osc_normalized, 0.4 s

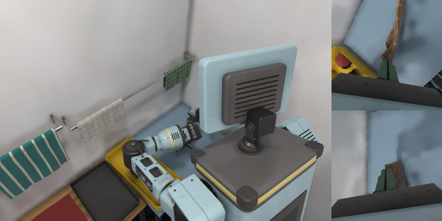R 573 -171 129, 56 12 -82, -66 -54 -52, 2. L 441 -6 131, 44 2 -90, -73 -57 -37, 2. Base. Camera -122 456 1099, 60 -39 -70, -52 -85 2

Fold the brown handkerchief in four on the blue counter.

[0.126, 0.066, -0.001, -0.064, 0.061, 0.397, 0.93, -0.086, -0.168, 0.006, -0.069, 0.069, 0.381, 0.93, 0.000, 0.000, 0.000]
